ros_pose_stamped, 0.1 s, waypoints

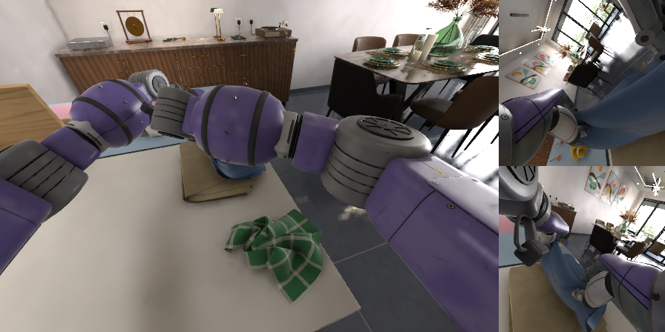R 610 138 937, 22 16 -96, 86 -49 12, 0, tips 25 45 122, 23 62 127, 4 54 125, -12 50 122. L 777 207 937, 44 10 -89, -63 74 -23, 2, tips 19 -44 122, 16 -62 126, 4 -59 126, -13 -54 122. Base. Head 4 42. Camera 187 6 1258, 74 5 -67, 7 -100 0
right_pose: {position: {x: 0.6102, y: 0.1382, z: 0.9373}, orientation: {x: -0.854, y: -0.503, z: -0.136, w: 0.011}}
right_gripper: {position: 0.0000}
right_thumb: {thumb_x: 0.0247, thumb_y: 0.0445, thumb_z: 0.1223}
right_index: {index_x: 0.0225, index_y: 0.0618, index_z: 0.1269}
right_middle: {middle_x: 0.0043, middle_y: 0.0540, middle_z: 0.1247}
right_ring: {ring_x: -0.0124, ring_y: 0.0502, ring_z: 0.1218}
left_pose: {position: {x: 0.7769, y: 0.2075, z: 0.9370}, orientation: {x: -0.358, y: 0.904, z: -0.034, w: 0.230}}
left_gripper: {position: 0.0019}
left_thumb: {thumb_x: 0.0187, thumb_y: -0.0437, thumb_z: 0.1223}
left_index: {index_x: 0.0160, index_y: -0.0621, index_z: 0.1257}
left_middle: {middle_x: 0.0042, middle_y: -0.0591, middle_z: 0.1256}
left_ring: {ring_x: -0.0129, ring_y: -0.0543, ring_z: 0.1219}
base: {forward: 0.0000, left: 0.0000, turn_left: 0.000}
head: {pan: 0.071, tilt: 0.732}

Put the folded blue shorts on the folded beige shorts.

right_pose: {position: {x: 0.6015, y: 0.1556, z: 0.9114}, orientation: {x: -0.848, y: -0.516, z: -0.117, w: 0.016}}
right_thumb: {thumb_x: 0.0207, thumb_y: 0.0735, thumb_z: 0.1050}
right_index: {index_x: 0.0192, index_y: 0.0342, index_z: 0.1147}
right_middle: {middle_x: 0.0043, middle_y: 0.0440, middle_z: 0.1195}
right_ring: {ring_x: -0.0124, ring_y: 0.0501, ring_z: 0.1218}
left_pose: {position: {x: 0.7688, y: 0.2249, z: 0.9114}, orientation: {x: -0.372, y: 0.898, z: -0.017, w: 0.236}}
left_gripper: {position: 0.0000}
left_thumb: {thumb_x: 0.0199, thumb_y: -0.0729, thumb_z: 0.1059}
left_index: {index_x: 0.0198, index_y: -0.0384, index_z: 0.1163}
left_middle: {middle_x: 0.0049, middle_y: -0.0482, middle_z: 0.1204}
left_ring: {ring_x: -0.0128, ring_y: -0.0537, ring_z: 0.1217}
base: {forward: 0.0002, left: -0.0005, turn_left: 0.000}
head: {pan: 0.072, tilt: 0.736}
